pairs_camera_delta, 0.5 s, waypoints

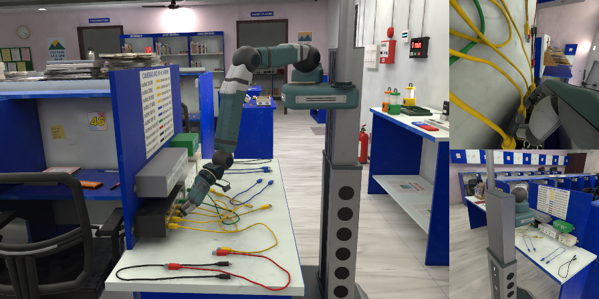R -150 213 1227, -71 67 23, -7 26 -96, 8, tips 20 31 107, 18 62 108, 6 45 63. Base. Camera 546, -3 -97 -24

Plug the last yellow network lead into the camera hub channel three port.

position x=+4 y=+0 z=+1 rotation rx=+0.5 ry=-1.3 rz=+1.1 grip=+7 thumb thumb_x=+0 thumb_y=-6 thumb_z=-1 index index_x=+0 index_y=+0 index_z=+0 middle middle_x=+0 middle_y=-1 middle_z=+0 | base forward=+0 left=+0 turn_left=+0.0
